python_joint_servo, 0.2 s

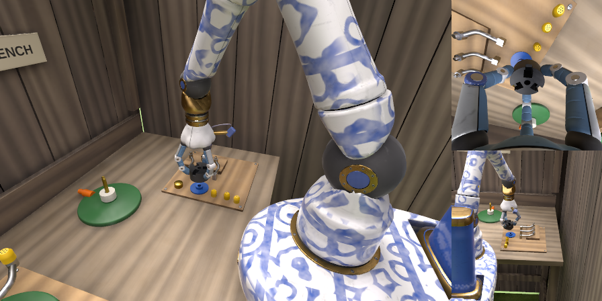R joints 16 25 -14 121 9 35 -119, 398 -180 94, -1 -1 -100, 11 99 -1, 52, tips 0 -33 146, 30 17 146, -30 17 146. Torso joints 593. Base. Camera 189 354 506, 21 -83 -52, -97 -26 3
arm.servo_j([0.274, 0.441, -0.241, 2.120, 0.160, 0.603, -2.084])
arm.gripper.move(0.052)
arm.move_thumb(0.000, -0.033, 0.146)
arm.move_index(0.030, 0.017, 0.146)
arm.move_middle(-0.030, 0.017, 0.146)
torso.move(0.593)
base.move(0.000, 0.000, 0.000)

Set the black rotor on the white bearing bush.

arm.servo_j([0.164, 0.473, -0.275, 2.017, 0.193, 0.672, -1.863])
arm.gripper.move(0.037)
arm.move_thumb(0.000, -0.022, 0.143)
arm.move_index(0.017, 0.010, 0.142)
arm.move_middle(-0.017, 0.009, 0.142)
